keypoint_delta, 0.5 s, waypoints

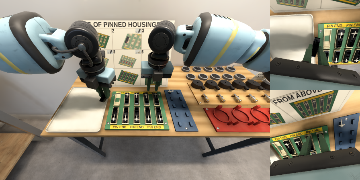R 78 304 293, 0 100 0, 100 0 0, 25. L -125 295 246, 0 100 0, 96 0 -27, 18. Base. Head 0 48. Camera 355, 0 74 67, 100 0 0

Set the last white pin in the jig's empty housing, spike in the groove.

R593511512500501499500500499 L545511512496500509503500490 B500500500 E500500
